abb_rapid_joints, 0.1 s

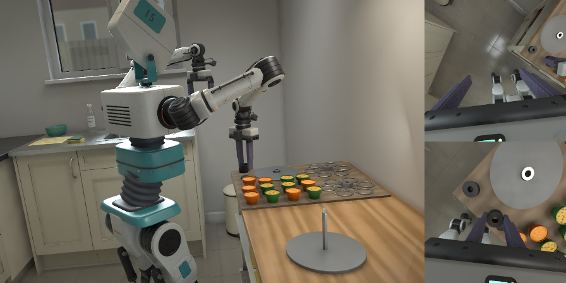R joints -60 140 49 120 101 -62 70, 387 -189 926, 0 0 -100, -3 -100 0, 41. L joints 126 27 -99 91 -58 98 -116, 428 104 1166, 0 0 -100, 0 -100 0, 128. Torso joints 383. Base. Camera -697 -1199 1373, 65 73 -22, 73 -68 -8
T_ROB_R: MoveAbsJ [-59.9,139.6,49.5,119.6,101.4,-62.4,69.9], vmax, fine, tool0;
T_ROB_R: g_MoveTo 40.8;
T_ROB_L: MoveAbsJ [126.2,26.6,-98.6,90.9,-57.7,97.6,-116.0], vmax, fine, tool0;
T_ROB_L: g_MoveTo 128.0;
Set_torso [383.2];
Set_base [0.0,0.0,0.0];

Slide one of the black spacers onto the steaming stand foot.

T_ROB_R: MoveAbsJ [-53.0,132.9,51.0,123.0,106.0,-69.0,66.0], vmax, fine, tool0;
T_ROB_R: g_MoveTo 35.2;
T_ROB_L: MoveAbsJ [126.1,26.7,-98.6,91.0,-57.8,97.5,-116.0], vmax, fine, tool0;
Set_torso [384.4];
Set_base [-0.3,0.0,0.0];
